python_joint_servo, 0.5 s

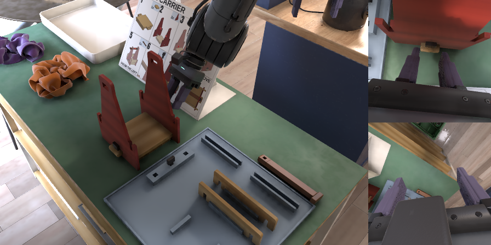R joints 24 -10 -45 81 35 -108 12, 461 58 1182, 0 0 -100, 0 -100 0, 94. L joints 10 18 -20 54 29 -90 -64, 344 447 944, -41 45 -80, 74 67 -1, 36. Torso joints 771. Base. Camera -437 374 1628, 71 3 -70, 4 -100 0
right.servo_j([0.426, -0.182, -0.790, 1.408, 0.604, -1.889, 0.210])
right.gripper.move(0.094)
left.servo_j([0.177, 0.311, -0.357, 0.948, 0.499, -1.564, -1.124])
left.gripper.move(0.036)
torso.move(0.771)
base.move(0.000, 0.000, 0.000)

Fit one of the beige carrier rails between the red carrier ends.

right.servo_j([0.426, -0.182, -0.791, 1.408, 0.604, -1.889, 0.211])
left.servo_j([-0.155, 0.475, -0.473, 1.533, 0.474, -1.619, -1.273])
